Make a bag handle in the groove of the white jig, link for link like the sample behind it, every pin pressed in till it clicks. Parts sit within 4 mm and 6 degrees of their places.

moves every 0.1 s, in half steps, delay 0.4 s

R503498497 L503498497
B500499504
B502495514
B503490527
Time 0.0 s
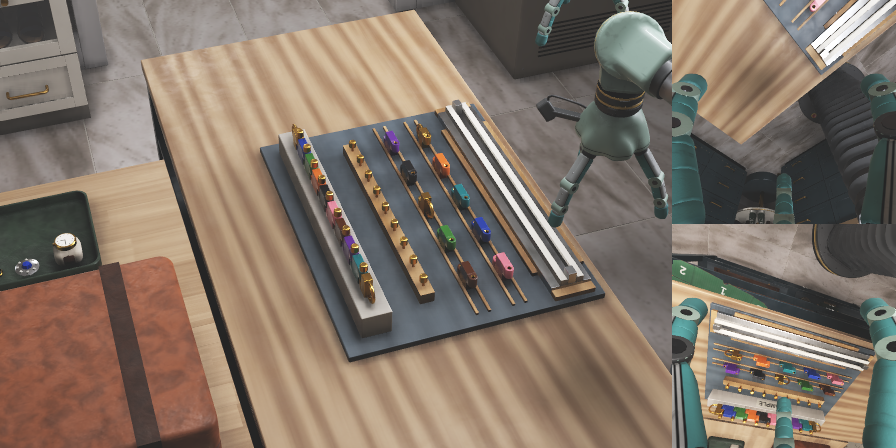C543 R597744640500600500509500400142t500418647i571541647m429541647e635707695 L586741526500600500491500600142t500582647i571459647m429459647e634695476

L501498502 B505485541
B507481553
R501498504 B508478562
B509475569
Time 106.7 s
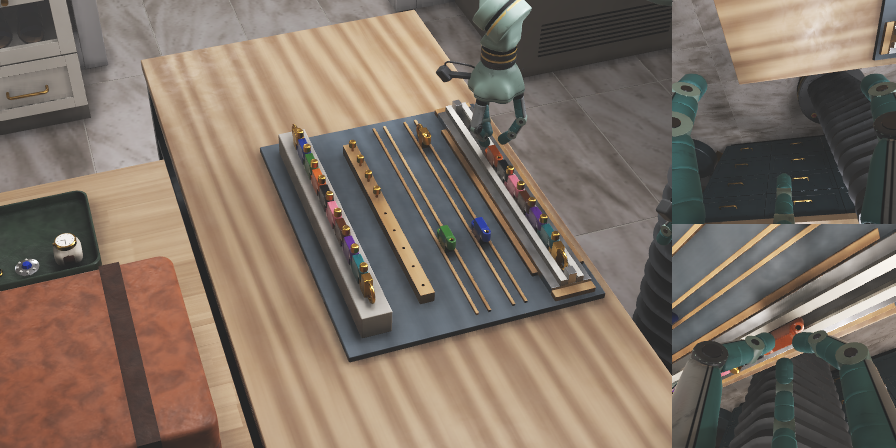C543 R563790625500600494569504572021t500482646i515509647m484510647e580726697 L616740489500600500436500577142t500582647i571459647m429459647e684695474

R377518440504498502500
R381520442
R386524445503498503500
R407526454
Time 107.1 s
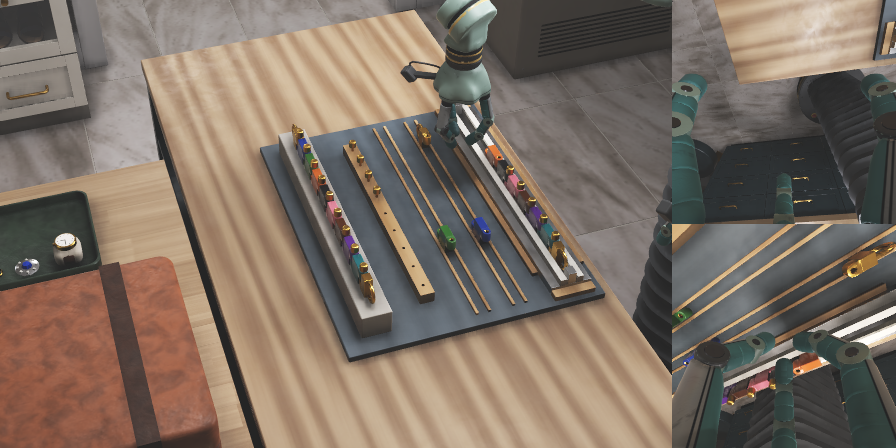C543 R546787617501600497568502573021t500482647i516509646m484510647e571724684 L616741489500600500436500577142t500582647i571459647m429459647e684695474

R430524465
R462516480
hold
hold
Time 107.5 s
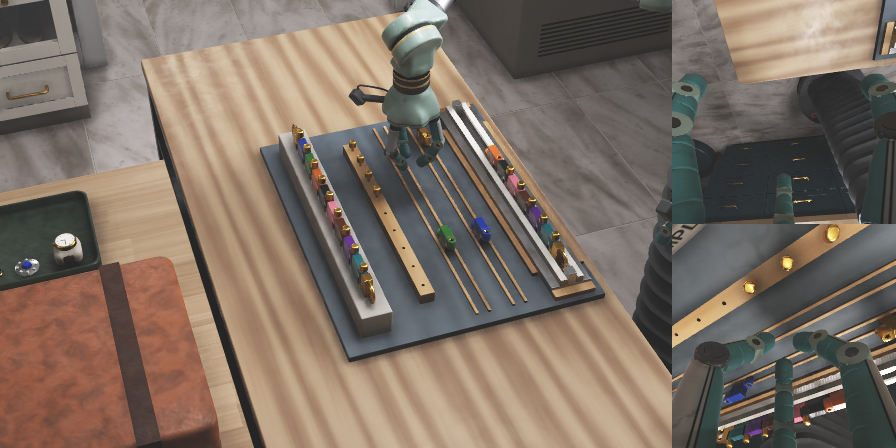C543 R524790607501600499568500574021t500482647i516509646m483510647e562724667 L616741489500600500436500577142t500582647i571459647m429459647e684695474

hold
R504496502501500502500
R503498500
hold
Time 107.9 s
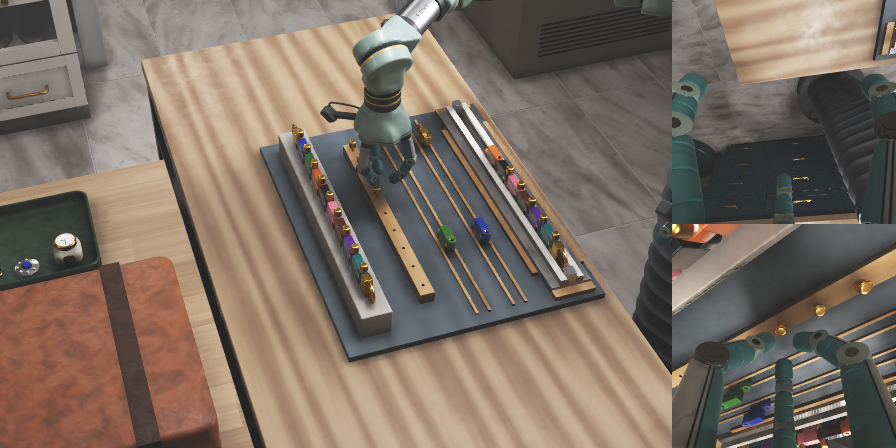C543 R515794602501600500568500574021t500482647i516509646m483510647e560726657 L616741489500600500436500577142t500582647i571459647m429459647e684695474

R499504498
R493514498
R490524498
R493532498
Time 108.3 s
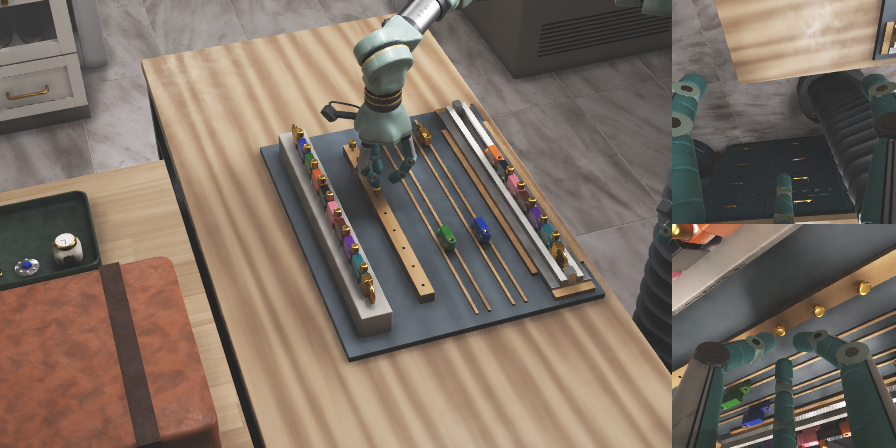C543 R515794602500600500567500574021t500482647i516509646m483510647e560726657 L616740489500600500436500577142t500582647i571459647m429459647e684695474

R497528500
R502520499
R503508500
hold
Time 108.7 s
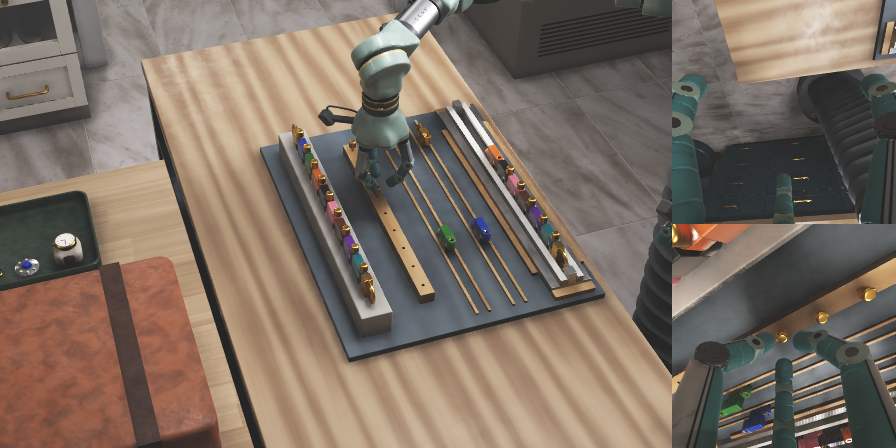C543 R513796602500600500567500574021t500482647i516509646m483510647e559727656 L616740489500600500436500577142t500582647i571459647m429459647e684695474

R503498500
Rt500505500i496498500m504498500
Rt500506500m505497500
Rt500506500i496498500
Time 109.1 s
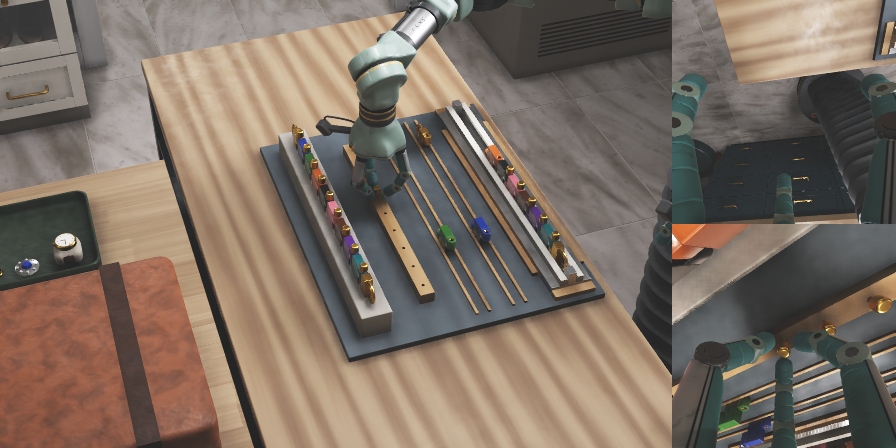C543 R513801602500600500568500574021t500482647i516509646m483510647e559730655 L616741489500600500436500577142t500582647i571459647m429459647e684695474

Rt500506500i496498500m505497500
Rt500506500i496498500m505497500
Rt500502499i499499499m502499499
Rt500505496i494496496m507496495
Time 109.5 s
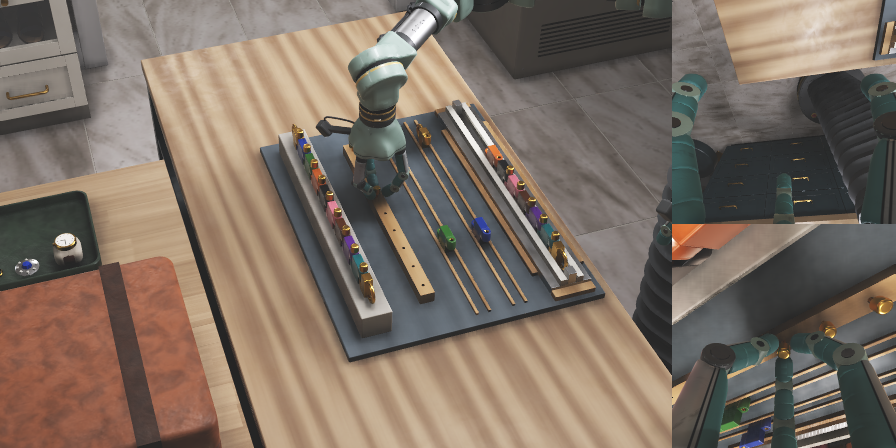C543 R513801602500600500568500574014t500486647i513508647m487508647e559730654 L616740489500600500436500577142t500582647i571459647m429459647e684695474

Rt500509494i489493493m512493492
R503494500t500512494i486492492m514491491
R503480500
R504464499t500510495
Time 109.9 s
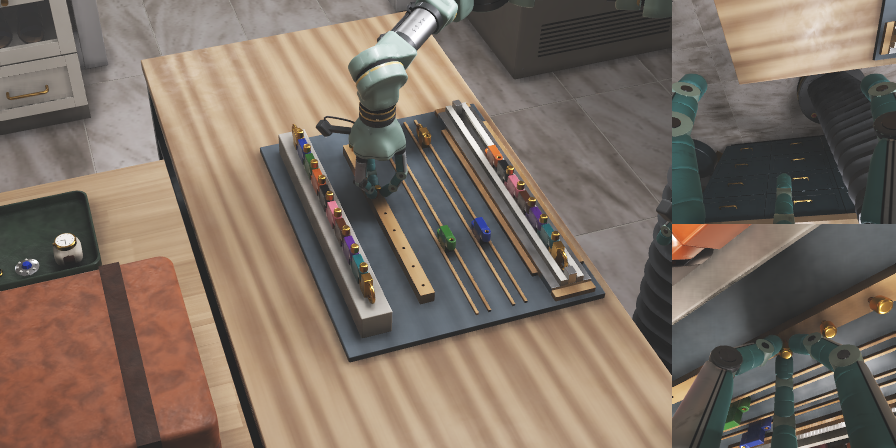C543 R513801602500600500567500574010t500489648i512507647m488507648e559730654 L616740489500600500436500577142t500582647i571459647m429459647e684695474

R504448499
R510440502
R536448511
R568462520
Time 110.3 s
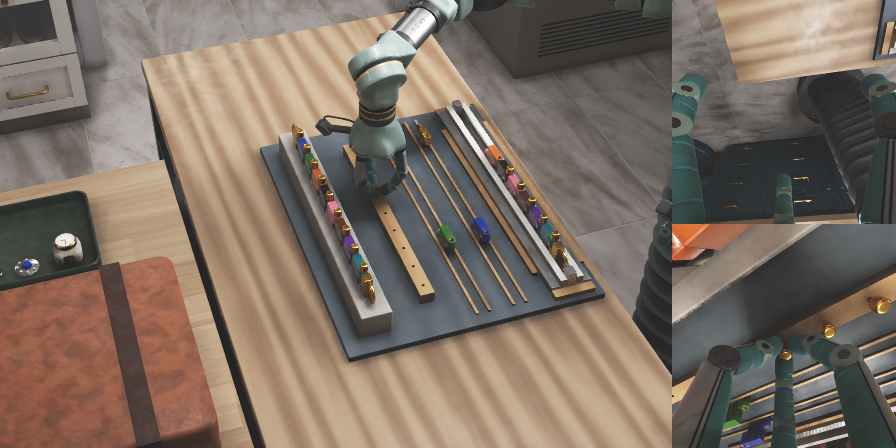C543 R513800602500600500567500574007t500490646i511506646m489506646e559729654 L616741489500600500436500577142t500582647i571459647m429459647e684695474

R598474531
R615478535
R623478539
R625478537
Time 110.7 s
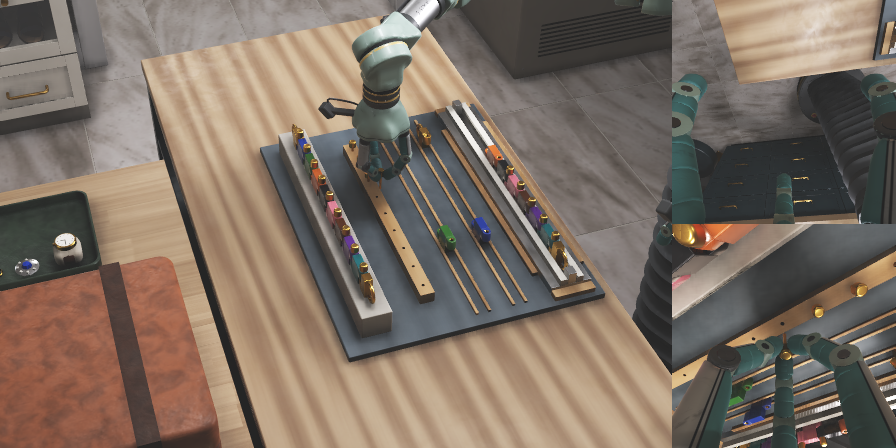C543 R515791603500600500568500574007t500490646i511506646m489506646e560725657 L616741489500600500436500577142t500582647i571459647m429459647e684695474

R625478537
R626480536
R624482536
R618486535
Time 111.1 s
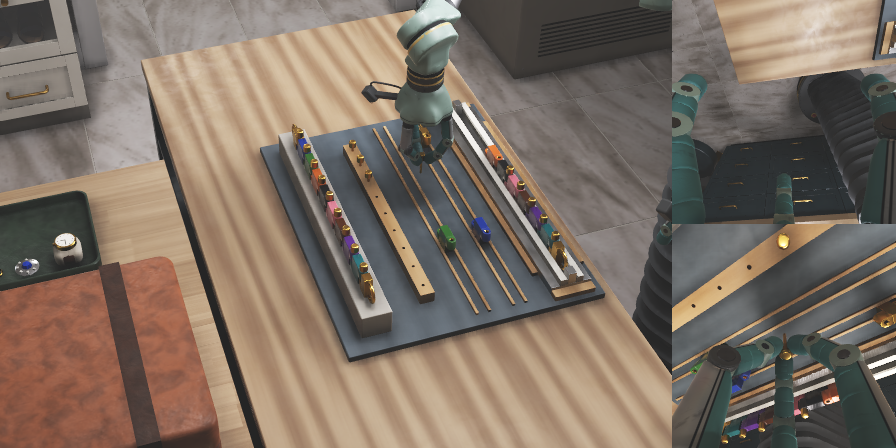C543 R534788609499600500567501574007t500490646i511506646m489506646e564724671 L616740489500600500436500577142t500582647i571459647m429459647e684695474

R597490530
R575496522
R543500513i486494492m514492492
R521500506
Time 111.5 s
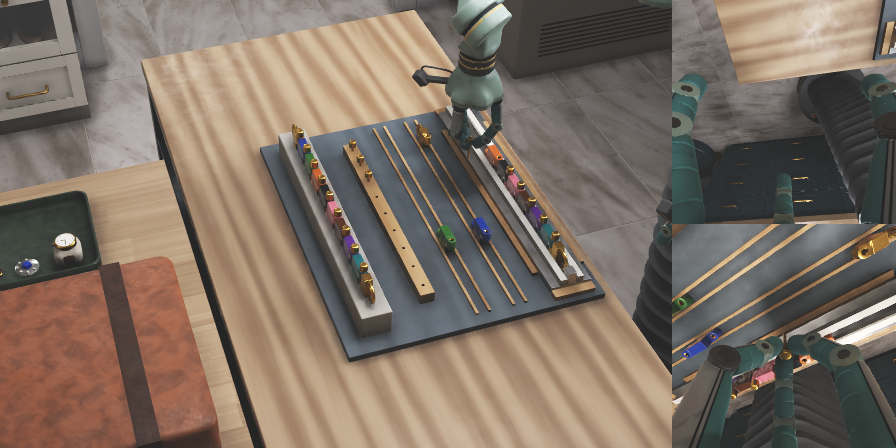C543 R555785615499600500568501574007t500490646i511506646m489506646e570724683 L616741489500600500436500577142t500582647i571459647m429459647e684695474

hold
hold
hold
hold
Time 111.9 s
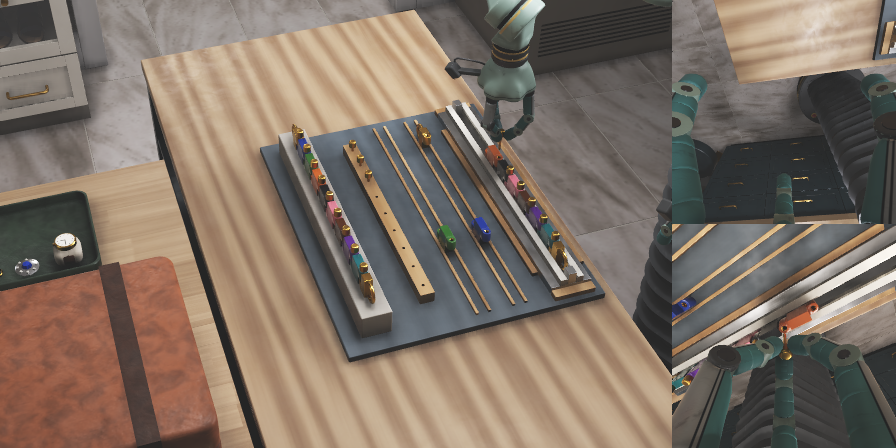C543 R567785619499600500568500574007t500490646i511506646m489506646e574724689 L616740489500600500436500577142t500582647i571459647m429459647e684695474

R502508499t500515491i480490487m520489486e498496494
R502522499t500518489i477488484m523487483
R503532497
R504534499
R504532499
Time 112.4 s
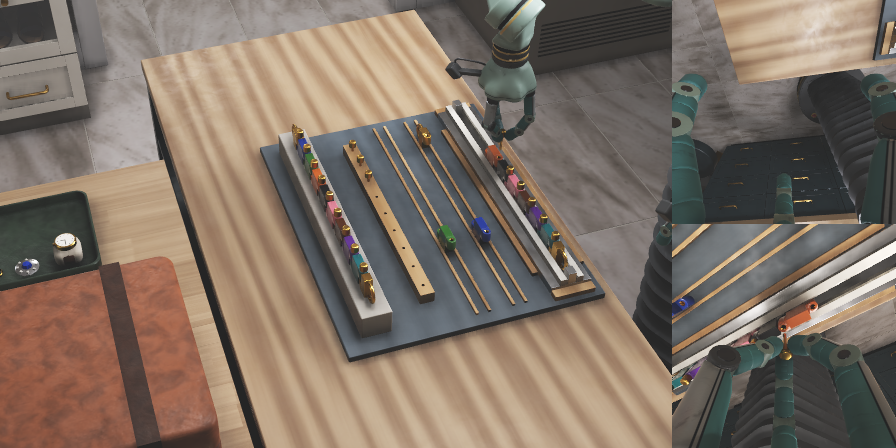C543 R567785619500600500568500574007t500490646i511506646m489506646e574725689 L616741489500600500436500577142t500582647i571459647m429459647e684695474

R504526502
hold
R504508502t500513493i482490489m518490489
Rt500504498i494497497m506496497
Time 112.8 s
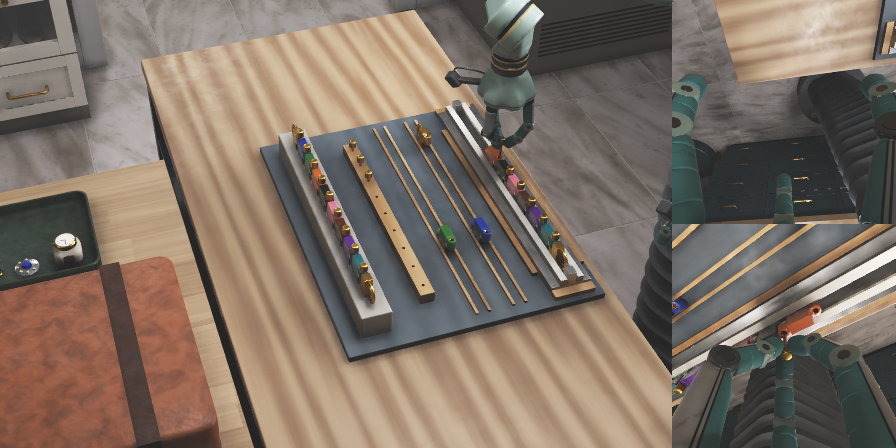C543 R567790619500600500568500574006t500491646i511506646m490506646e574725688 L616741489500600500436500577142t500582647i571459647m429459647e684695474

Rt500499500i501500500m499500500
Rt500498500i502501500m498501500
Rt500497500i502502500m498501500
Rt500496500i503502500m497502500
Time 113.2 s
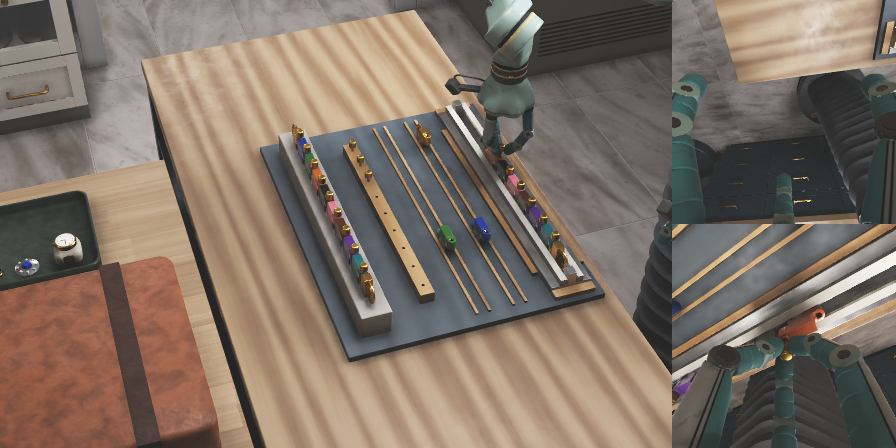C543 R567793619500600500567500574006t500491646i511506646m490506646e574726688 L616740489500600500436500577142t500582647i571459647m429459647e684695474

hold
Rt500496500i501500500m499501500
R503492500m499500500
R503476500t500498500i501500500
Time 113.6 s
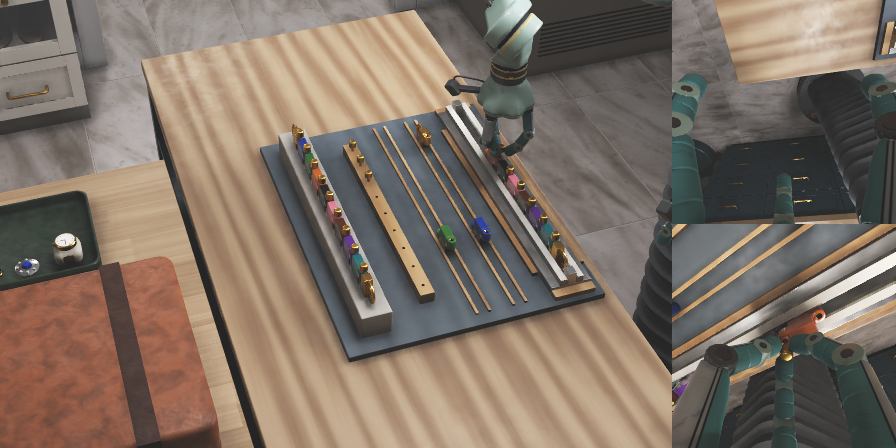C543 R567793619500600500568500574012t500488646i513507646m487507646e573726688 L616741489500600500436500577142t500582647i571459647m429459647e684695474

R504460499t500499500m499500500
R504462499
Rt500499500
hold
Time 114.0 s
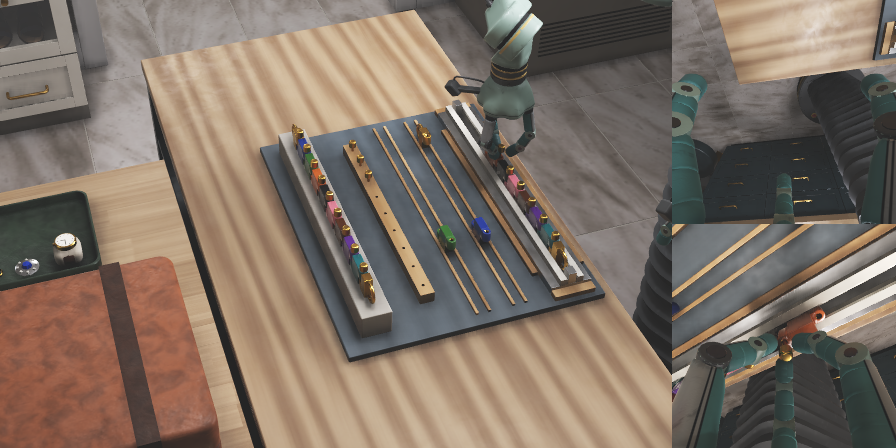C543 R567793619500600500568500574018t500484646i515509646m485509646e574726688 L616741489500600500436500577142t500582647i571459647m429459647e684695474

Rt500503500i497499500m503498500
Rt500504500i497498500m504498500
Rt500504500i497498500m504498500
Rt500504500i496498500m504498500
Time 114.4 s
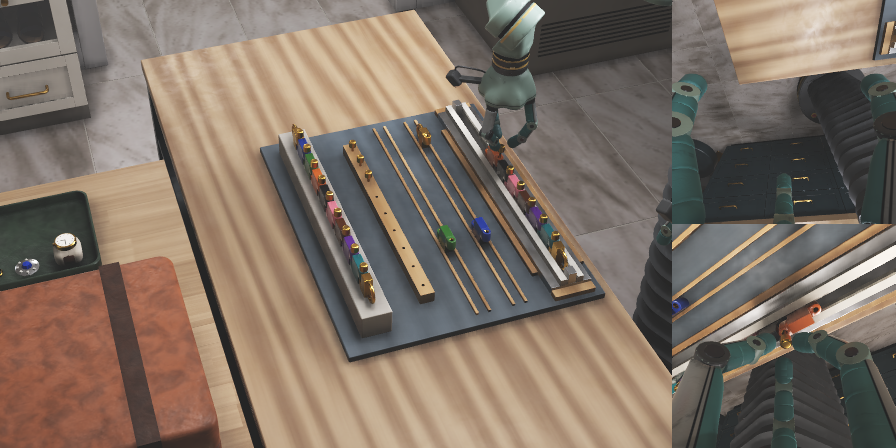C543 R567788619500600500568500574019t500483646i516509646m485509646e574725689 L616740489500600500436500577142t500582647i571459647m429459647e684695474

Rt500504500m504498500
Rt500504500i496498500m504498500
Rt500504500i496498500m504497500
Rt500504500i496498500m505497500
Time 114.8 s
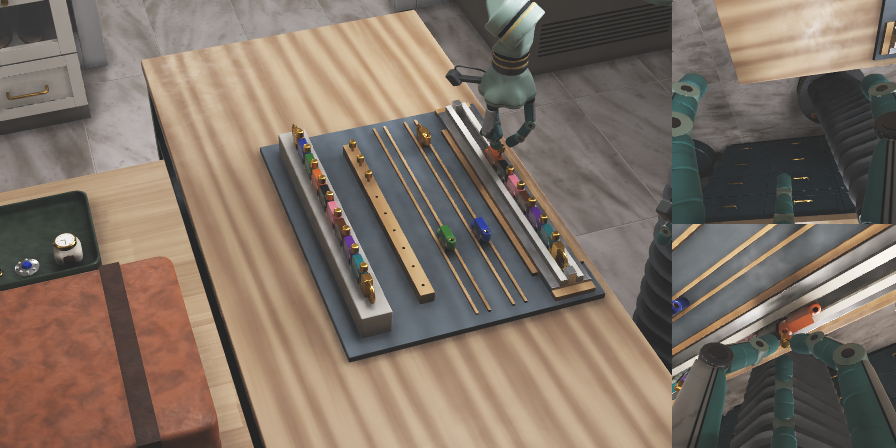C543 R567788619500600500568500574013t500486646i513507646m488507647e574725689 L616741489500600500436500577142t500582647i571459647m429459647e684695474

Rt500504500i496498500m505497500
Rt500504500i496497500
R503500500t500503499i496498498m505497497
R503514500t500505498i494496497m507496496
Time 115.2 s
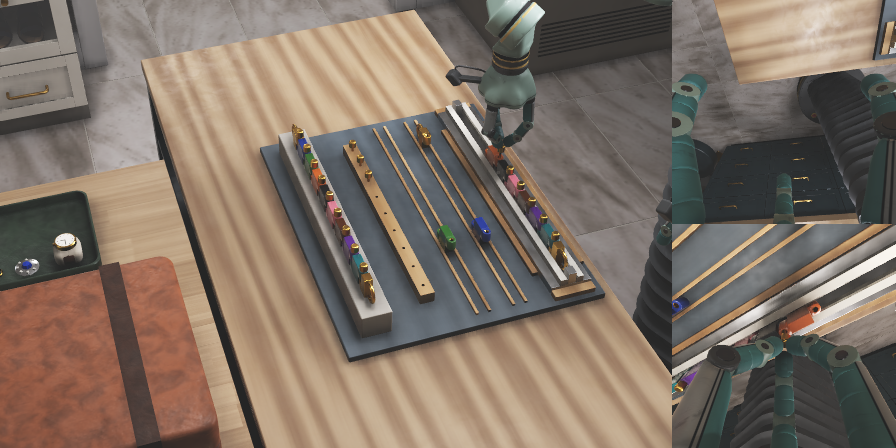C543 R567788619500600500568500574003t500491646i509505646m492505647e574725689 L616741489500600500436500577142t500582647i571459647m429459647e684695474

R503530500
R503538500m507496496
R503542503t500508496i490495495m511494494
R501538502t500509495i489494494m512494493
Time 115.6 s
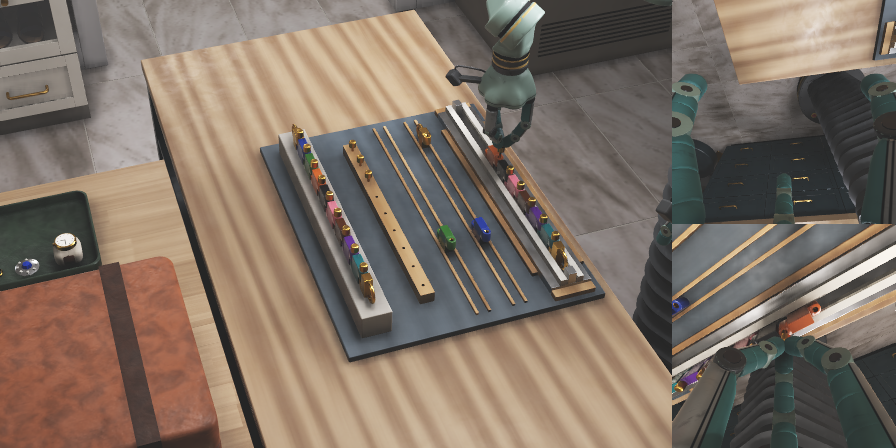C543 R567788619500600500567500574000t500492648i507504648m494504648e574725689 L616741489500600500436500577142t500582647i571459647m429459647e684695474

R501524502t500510495i488494493m513493493
Rt500511494i487493492m514493492
Ri486493492m515492491
Rt500512494i485492491m516491491
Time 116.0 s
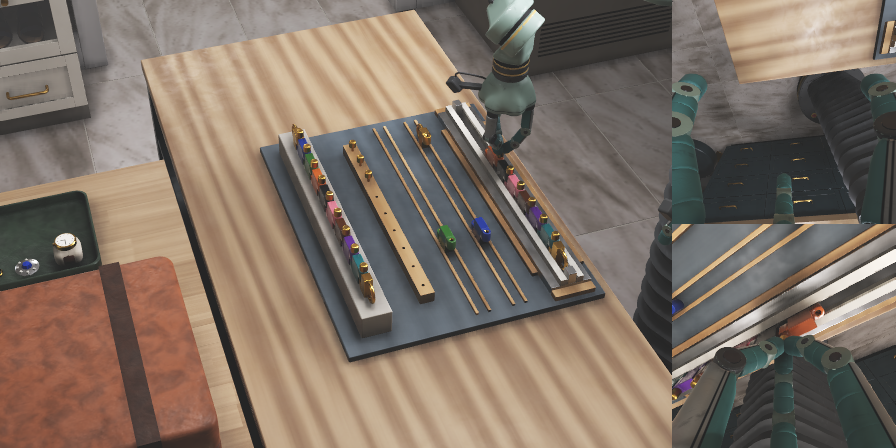C543 R567793619500600500567500574000t500493647i507503647m494503647e574726688 L617740489500600500436500577142t500582647i571459647m429459647e684695474

Rt500513493i483492490m517491489
R500496503t500514492i482491489m518490488
R500454503i481490488m519490488
R490440482t500512493i484492490m516491489
R471456445t500501497i496498495m504497495e467482444
R457494410t500489499i509505499m491505498e447488408
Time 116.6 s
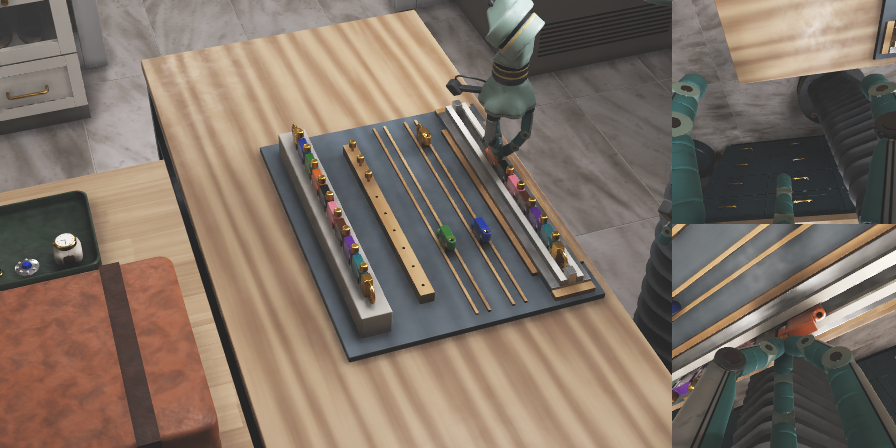C543 R567793618500600500568500574000t500493647i507503647m494503647e573726688 L617741489500600500436500577142t500582647i571459647m429459647e684695474

R445518391t500485500i513508500m487508500
R442526384
R439528384
R440528388
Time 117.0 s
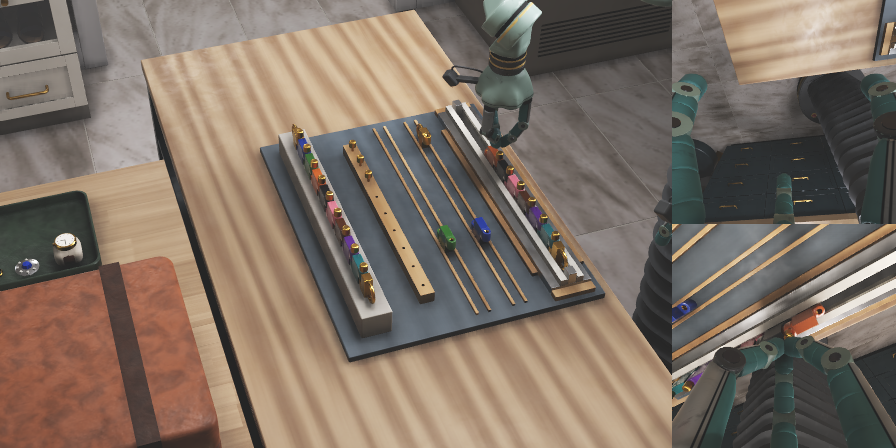C543 R565787616500600500567500574000t500493646i506503646m494503647e572724686 L616741489500600500436500577142t500582647i571459647m429459647e684695474

R443526391
R450522403
R462516422
R474510449
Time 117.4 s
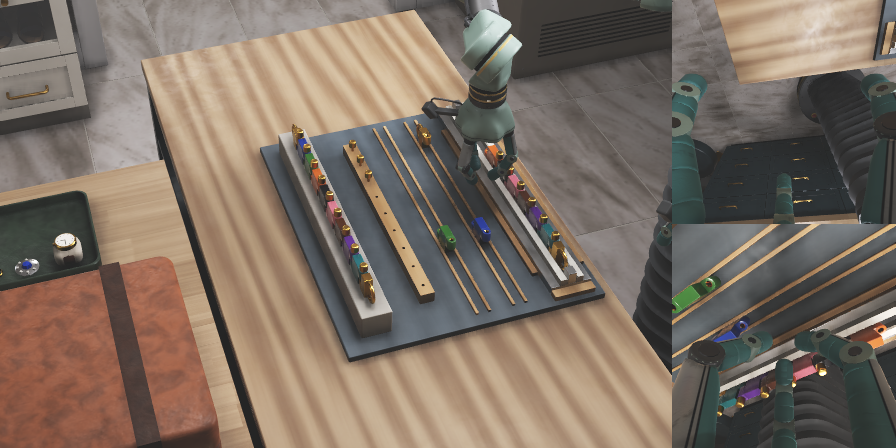C543 R555791596501600500567499574026t500478646i518510646m482510647e562724666 L616741489500600500436500577142t500582647i571459647m429459647e684695474

R488504474
hold
hold
hold
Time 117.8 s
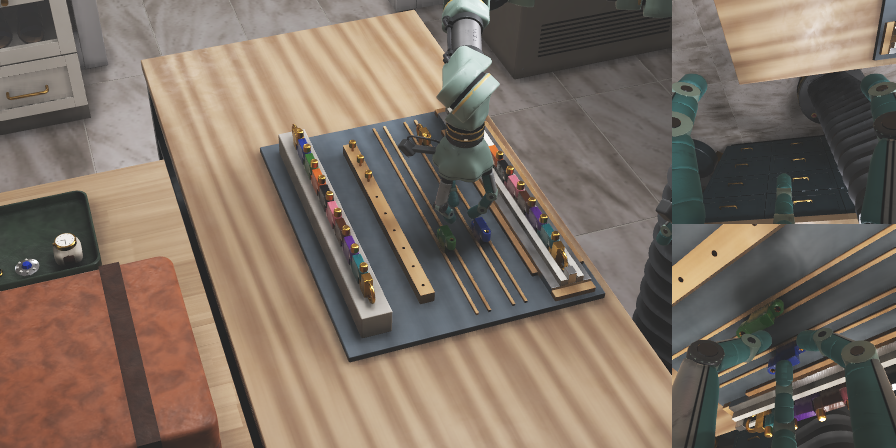C543 R545795579501600500567499574028t500478646i519511646m481511647e558727648 L616740489500600500436500577142t500582647i571459647m429459647e684695474

hold
R491508505500502500500
R482518507
R482530510
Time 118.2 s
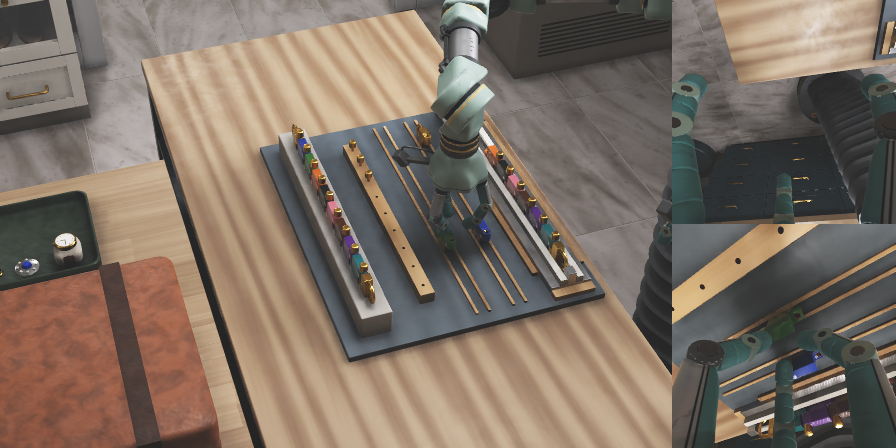C543 R543796576500600500567500574028t500478646i519511646m481511647e558727645 L616740489500600500436500577142t500582647i571459647m429459647e684695474

R490532506500502500500
R495526504
R501514502
hold
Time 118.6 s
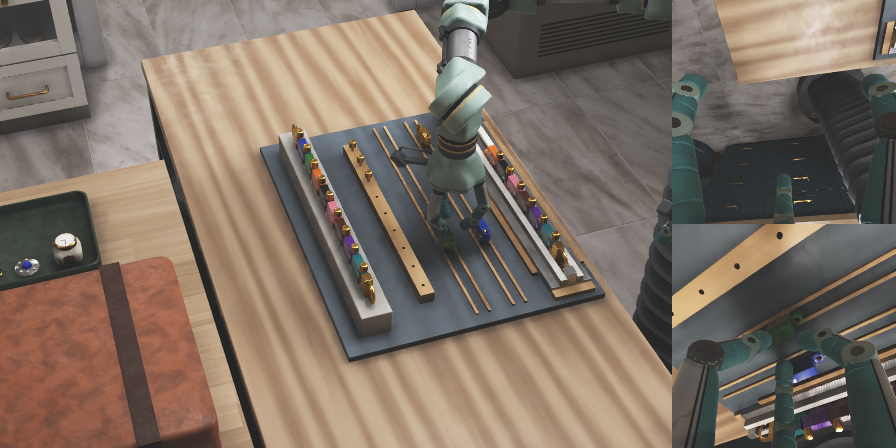C543 R542798576500600500568500573028t500478646i519511646m481511647e558728645 L616740489500600500436500577142t500582647i571459647m429459647e684695474

R503500500
hold
Rt500504500i497498500m504498500
Rt500505500i496498500m505497500
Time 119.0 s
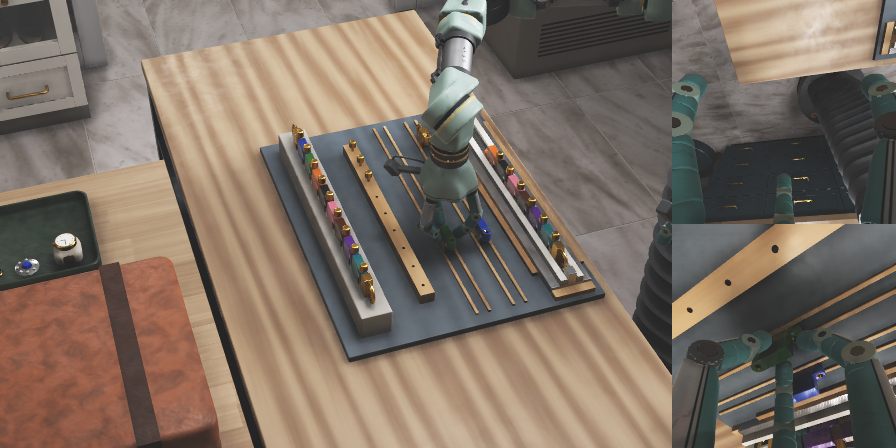C543 R540803577500600500569500573028t500478646i519511646m481511647e558731645 L616741489500600500436500577142t500582647i571459647m429459647e684695474

R503496500
Rt500505500i496498500m505497500
Rt500504500i496498500m505497499
Rt500500501i496498500m503498499
Rt500499500i496498500m500499499
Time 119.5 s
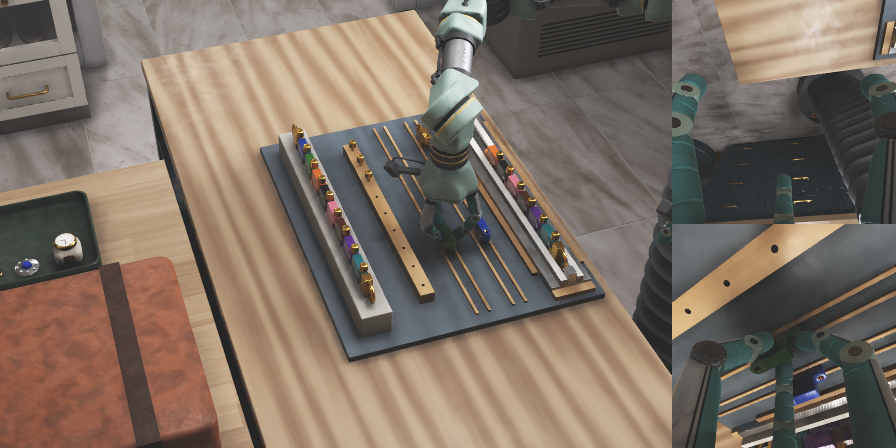C543 R540803577500600500569500573023t500481646i517510646m484510647e558731645 L616741489500600500436500577142t500582647i571459647m429459647e684695474

Ri496497500
Rt500504498i498499499m503498498
Rt500508497i495497497m509495496
R503494500t500509496i493496495m511494495
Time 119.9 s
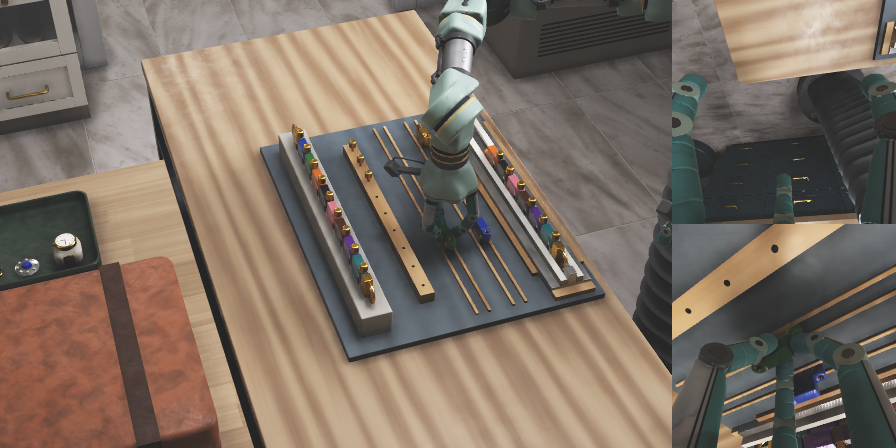C543 R540803577500600500569500573015t500484647i513508646m487508647e558731645 L616741489500600500436500577142t500582647i571459647m429459647e684695474

R503480500t500508497
R504466505
R511464528
R519472558
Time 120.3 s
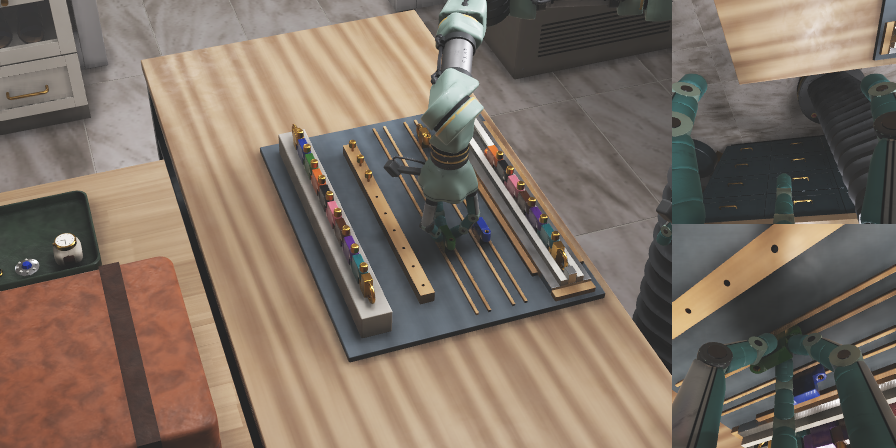C543 R540803577500600500569500573013t500484647i511507646m488508646e558731645 L616741489500600500436500577142t500582647i571459647m429459647e684695474

R526480588
R530482609
R534484619m508493496
R535484623500498500500
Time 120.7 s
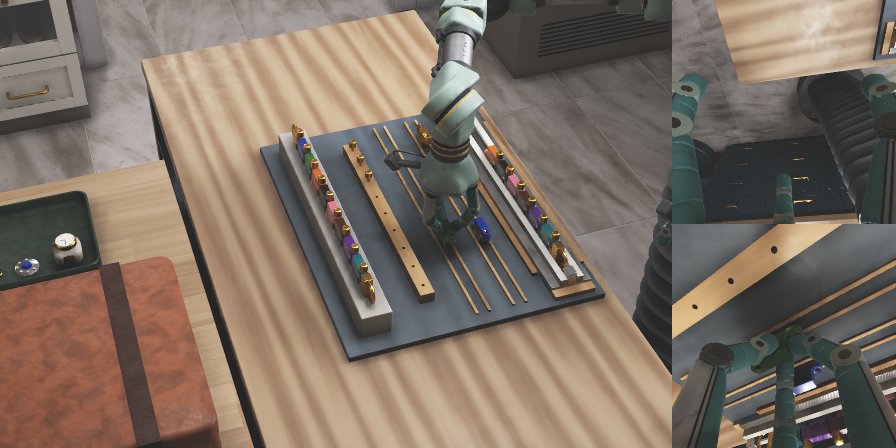C543 R540799578500600500569500573012t500485647i511506646m489508646e558729646 L616741489500600500436500577142t500582647i571459647m429459647e684695474

R534486622
R534484622
R535484620
R537486619
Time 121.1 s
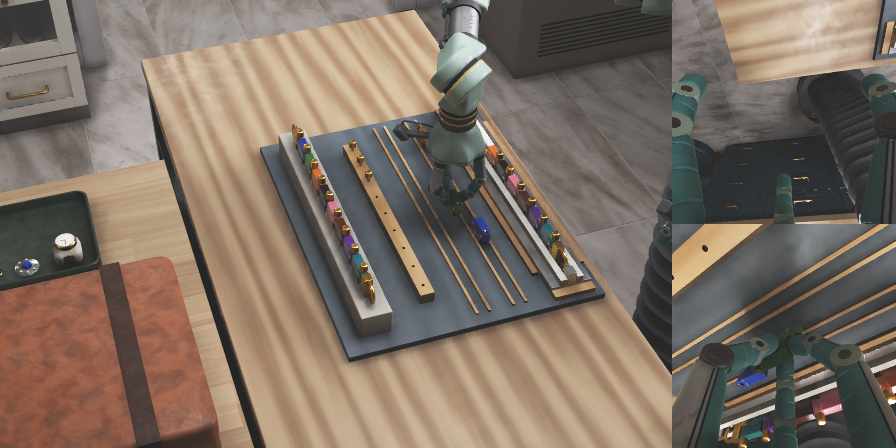C543 R545796595500600500569500573012t500485647i511506646m489508647e561727663 L616740489500600500436500577142t500582647i571459647m429459647e684695474

R543488614
R549490603
R551494577i494497497m508492495
R546498550
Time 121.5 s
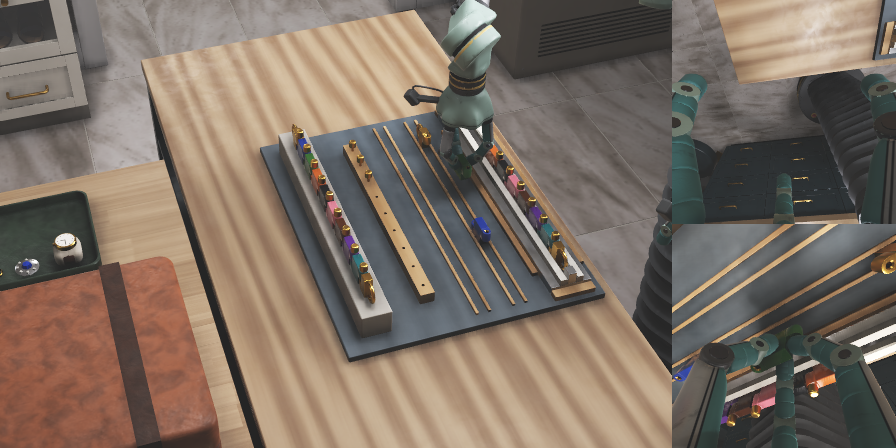C543 R550794616500600499568501573012t500485647i511506646m488508647e570726684 L616740489500600500436500577142t500582647i571459647m429459647e684695474

R531500523
hold
R507498502
hold
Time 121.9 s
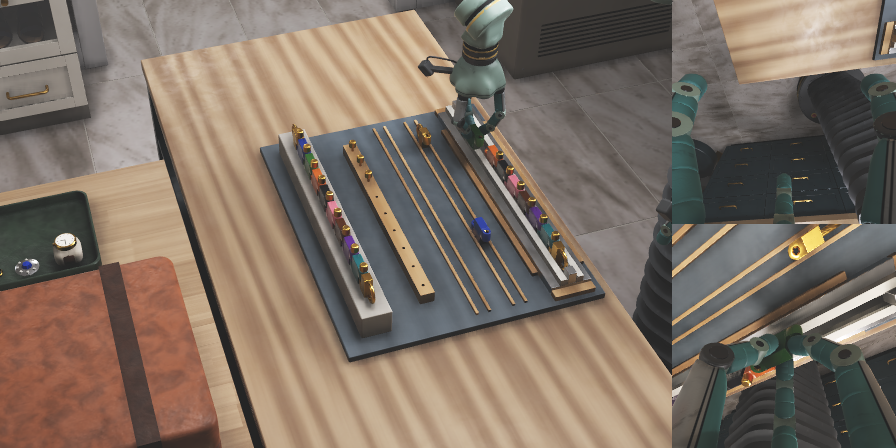C543 R557793634500600499568501573012t500485647i511506646m488508647e583726700 L616740489500600500436500577142t500582647i571459647m429459647e684695474

Rm509492494
hold
Rt500508496i493496496m510492494
R504498499t500509496
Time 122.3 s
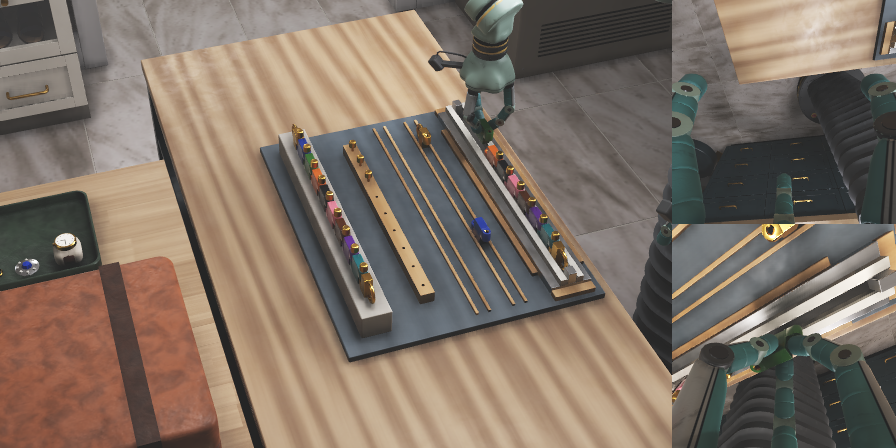C543 R561793637500600500568500573012t500485647i511506646m488507647e586726703 L616741489500600500436500577142t500582647i571459647m429459647e684695474

R503508497497502497500i492496496
R503520497493504495500m510491494
R503528497493504495500
R506528498m511491493
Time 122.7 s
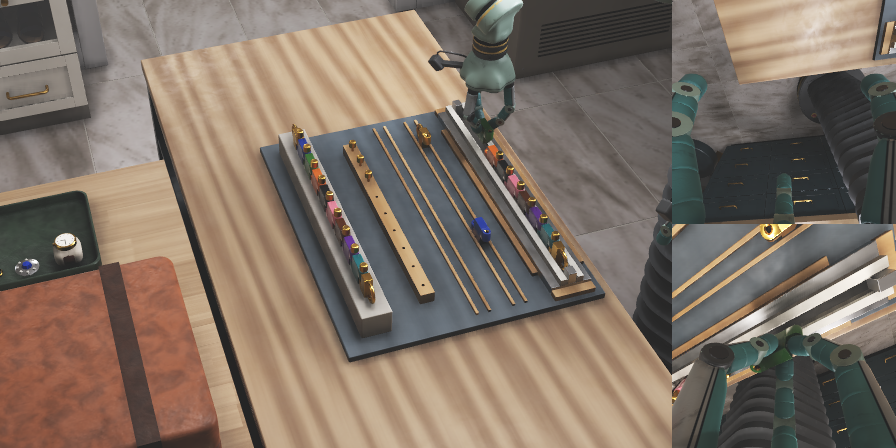C543 R561793637500600500568500573011t500485647i511506646m488507647e586726703 L616740489500600500436500577142t500582647i571459647m429459647e684695474

R506520498
R505512496t500507497i494497497m508493495
R503504497t500502499i498499499m503498499
Rt500499500i501500500m499500500
